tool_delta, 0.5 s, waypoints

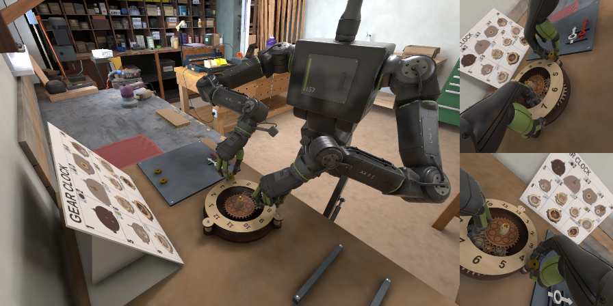R 11 451 568, 0 100 0, -80 0 -60, 17, tips 15 31 124, 24 63 125, 6 63 125, -10 43 56, -22 41 51. L 127 467 450, -2 100 0, 100 2 -5, 26, tips 15 -27 124, 24 -67 125, 6 -68 125, -10 -43 56, -22 -42 51. Base. Camera 1362, 1 54 84, 100 -2 0

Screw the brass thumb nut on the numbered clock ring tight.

R500501500500500565486t500502500i500499499m500499500r500500500l501500500 L499501500499500500485t501485496i499509497m500510496r500500500l501501500 B500499500
